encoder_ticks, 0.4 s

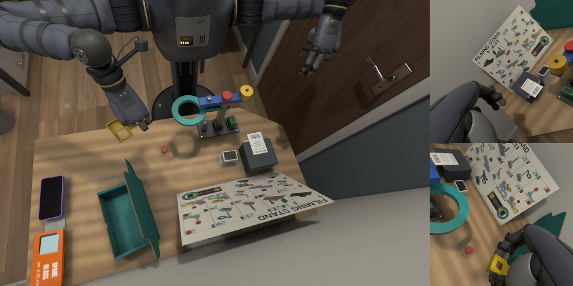R joints 123 66 -98 123 98 -78 33, 433 -227 235, -14 -8 -99, 89 43 -16, 23, tips 15 26 124, 24 64 125, 6 64 125, -10 42 56, -22 42 51. L joints 120 79 -71 123 105 -93 29, 380 299 333, 0 0 -100, -94 35 0, 56, tips 15 -11 124, 24 -82 126, 6 -82 125, -10 -40 66, -21 -39 60. Torso joints 577. Base. Camera 750 -140 784, -33 20 -92, 24 96 12
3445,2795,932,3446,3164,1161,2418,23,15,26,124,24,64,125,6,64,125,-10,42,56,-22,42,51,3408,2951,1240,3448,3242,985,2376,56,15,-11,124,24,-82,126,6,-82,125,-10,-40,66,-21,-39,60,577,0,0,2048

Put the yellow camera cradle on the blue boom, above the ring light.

3523,2601,952,3449,3142,1118,2766,8,17,50,117,22,52,121,5,51,120,-10,42,57,-21,41,52,3409,2951,1240,3447,3243,985,2375,56,15,-10,124,24,-83,126,6,-82,125,-10,-40,65,-21,-39,60,576,0,0,2048
